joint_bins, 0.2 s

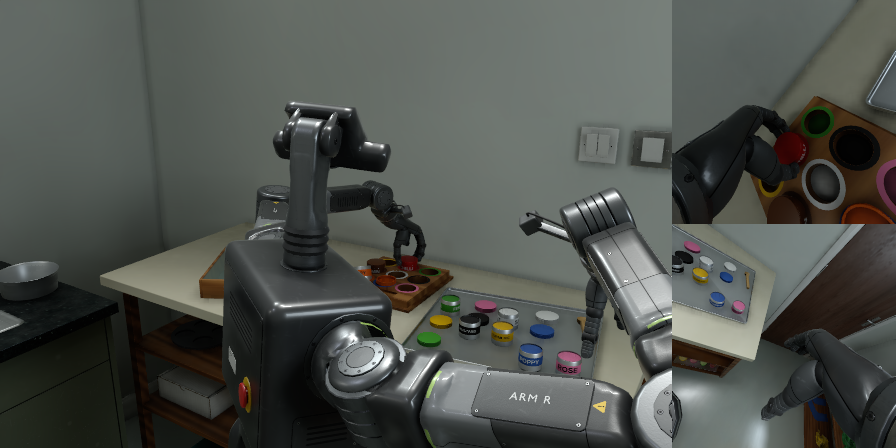R joints 118 60 -80 124 -90 82 -134, 416 -186 231, 0 0 -100, 94 34 0, 96, tips 15 -12 123, 21 106 124, 4 106 125, -13 107 122, -28 104 102. L joints 108 77 -108 65 93 -49 3, 527 634 53, 0 0 -100, -97 -25 0, 49, tips 15 -15 124, 24 -78 125, 7 -78 125, -9 -40 57, -22 -40 52. Torso joints 237. Base. Camera -221 -781 646, 34 89 -29, 93 -36 -1

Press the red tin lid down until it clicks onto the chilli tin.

128 128 128 128 128 128 128 255 128 128 128 128 128 128 128 128 128 128 128 128 128 128 128 132 128 130 128 126 122 128 139 128 131 128 128 126 128 128 125 128 128 128 128 128 128 128 128 128 128 128
